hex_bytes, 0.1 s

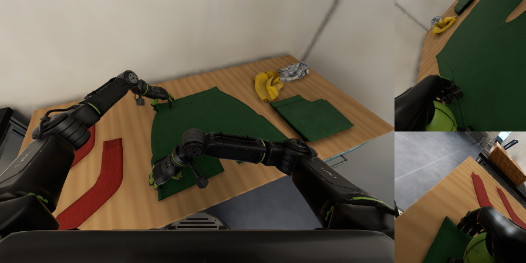R -102 552 166, -2 100 2, -92 -1 -38, 54, tips 15 12 125, 21 81 126, 4 82 125, -12 82 122, -28 85 109. L -172 553 544, -2 100 8, -91 2 -40, 55, tips 15 -12 124, 21 -81 125, 4 -82 126, -12 -82 122, -28 -85 109. Base. Head 0 54. Camera 1388, 0 81 58, 100 0 0

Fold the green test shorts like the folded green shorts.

7FE7F97FF7F88137FE5798007F18008008138008008108008008108007FF8128038088037FD7E681D8025878008138008007E68008007EF8008008008007F27D7800800800800800800
